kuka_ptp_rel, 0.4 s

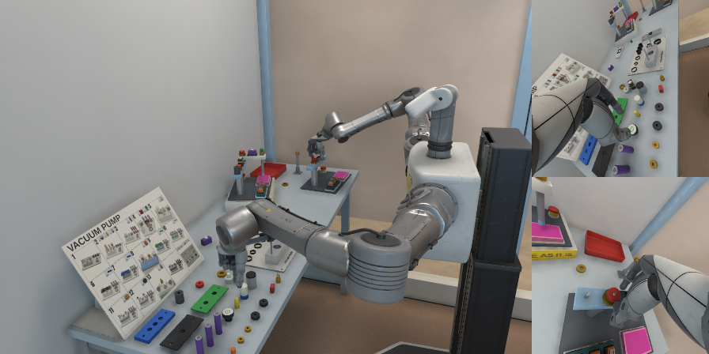R joints 83 108 -103 112 59 -49 78, 548 -647 914, 3 0 -100, 78 -62 2, 16, tips 16 28 122, 17 73 123, 7 47 80, -11 43 71. L joints 55 97 -51 120 112 -50 -20, 543 376 933, 0 0 -100, -59 81 0, 18, tips 15 -27 134, 17 -75 135, 7 -47 80, -11 -44 71. Torso joints 597. Base. Camera 145 1240 1583, 31 -88 -36, -95 -31 -5

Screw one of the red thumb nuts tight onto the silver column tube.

R: PTP_REL {A1 -0.06, A2 0.51, A3 1.09, A4 2.14, A5 -0.45, A6 -1.65, A7 1.19}
R: GRIP(15.5)
R: SET_index({index_x 0.6, index_y 1.3, index_z 0.2})
L: PTP_REL {A1 0.04, A2 0.15, A3 0.04, A4 0.26, A5 -0.06, A6 0.06, A7 0.18}
L: GRIP(18.2)
SET_base({forward -0.4, left -0.2, turn_left -0.08})
